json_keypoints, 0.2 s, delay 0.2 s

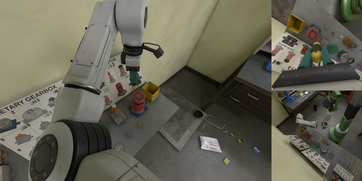R 834 162 342, 0 0 -100, -99 17 1, 31. Base. Head -6 52. Camera 517 187 651, 61 -6 -79, -10 -99 0
{"arm": {"points": [834.4, 161.6, 461.5, 859.0, 157.5, 341.4, 808.7, 166.2, 341.7]}, "base": [0.0, 0.0, 0.000], "head": [-0.104, 0.908]}

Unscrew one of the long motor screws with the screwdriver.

{"arm": {"points": [834.9, 162.4, 463.2, 851.1, 174.4, 343.1, 818.3, 149.1, 343.3]}, "base": [0.1, -0.2, -0.001]}
